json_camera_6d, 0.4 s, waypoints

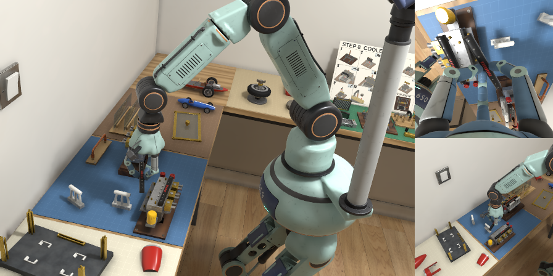R -179 101 1182, -15 84 52, -63 -49 60, 8, tips 0 -11 145, 17 9 146, -6 0 145. Base. Camera 851, 14 -84 -52
{"arm": {"position": [-0.179, 0.101, 1.182], "rotation": [-0.761, 0.239, -0.603, -0.631, -0.487, 0.603], "gripper": 0.008, "thumb": [0.000, -0.011, 0.145], "index": [0.017, 0.009, 0.146], "middle": [-0.006, 0.000, 0.145]}, "base": [0.000, 0.000, 0.000]}

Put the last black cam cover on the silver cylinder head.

{"arm": {"position": [-0.139, 0.111, 1.174], "rotation": [-0.909, 0.097, -0.406, -0.393, -0.530, 0.751], "gripper": 0.000, "thumb": [0.000, -0.005, 0.142], "index": [0.004, 0.003, 0.140], "middle": [0.005, -0.003, 0.139]}, "base": [0.000, 0.000, 0.000]}
